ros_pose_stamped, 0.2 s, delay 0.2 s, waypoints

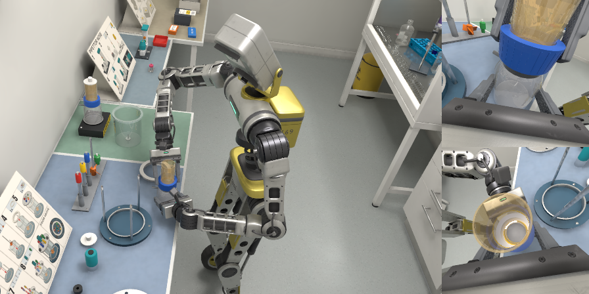R 330 13 920, -2 62 -78, 100 4 0, 70. L 329 19 836, 22 -90 -37, -97 -24 0, 79. Base. Camera 554 1146 2048, -27 -73 -63, -96 25 12
right_pose: {position: {x: 0.3303, y: 0.0133, z: 0.9199}, orientation: {x: -0.654, y: -0.680, z: -0.230, w: 0.238}}
right_gripper: {position: 0.0701}
left_pose: {position: {x: 0.3293, y: 0.0189, z: 0.8362}, orientation: {x: 0.651, y: -0.510, z: 0.441, w: 0.347}}
left_gripper: {position: 0.0788}
base: {forward: 0.0000, left: 0.0000, turn_left: 0.000}

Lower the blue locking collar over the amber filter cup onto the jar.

right_pose: {position: {x: 0.3305, y: 0.0126, z: 0.9192}, orientation: {x: -0.776, y: -0.538, z: -0.271, w: 0.186}}
right_gripper: {position: 0.0640}
left_pose: {position: {x: 0.3292, y: 0.0189, z: 0.8352}, orientation: {x: 0.652, y: -0.512, z: 0.439, w: 0.346}}
left_gripper: {position: 0.0708}
